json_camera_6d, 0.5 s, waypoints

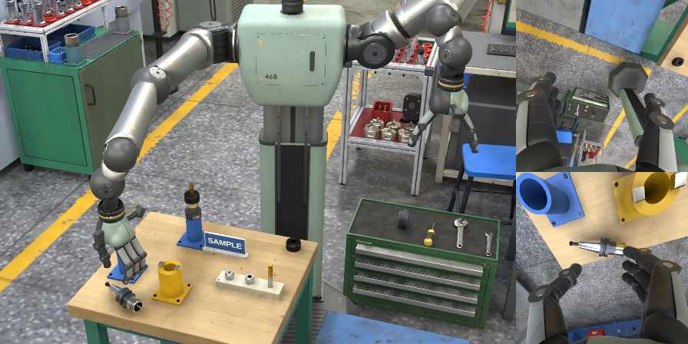R -332 229 1589, 1 87 49, 84 25 -47, 61, tips 0 -40 145, 23 39 147, 0 39 147, -23 39 147. L 462 -75 1656, 1 87 49, -100 -3 9, 126, tips 0 76 145, 23 -74 147, 0 -74 147, -23 -74 147. Base. Camera 1087, -2 -87 -49
{"right": {"position": [-0.332, 0.229, 1.589], "rotation": [0.535, -0.419, 0.733, 0.845, 0.254, -0.471], "gripper": 0.061, "thumb": [0.000, -0.040, 0.145], "index": [0.023, 0.039, 0.147], "middle": [0.000, 0.039, 0.147], "ring": [-0.023, 0.039, 0.147]}, "left": {"position": [0.462, -0.075, 1.656], "rotation": [-0.093, 0.490, -0.866, -0.996, -0.033, 0.088], "gripper": 0.126, "thumb": [0.000, 0.076, 0.145], "index": [0.023, -0.074, 0.147], "middle": [0.000, -0.074, 0.147], "ring": [-0.023, -0.074, 0.147]}, "base": [0.000, 0.000, 0.000]}

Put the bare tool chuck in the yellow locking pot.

{"right": {"position": [-0.330, 0.241, 1.594], "rotation": [0.978, -0.111, 0.176, 0.207, 0.483, -0.851], "gripper": 0.061, "thumb": [0.000, -0.040, 0.145], "index": [0.023, 0.039, 0.147], "middle": [0.000, 0.039, 0.147], "ring": [-0.023, 0.039, 0.147]}, "left": {"position": [0.462, -0.075, 1.656], "rotation": [-0.093, 0.491, -0.866, -0.996, -0.032, 0.088], "gripper": 0.126, "thumb": [0.000, 0.076, 0.145], "index": [0.023, -0.074, 0.147], "middle": [0.000, -0.074, 0.147], "ring": [-0.023, -0.074, 0.147]}, "base": [0.000, 0.000, 0.000]}
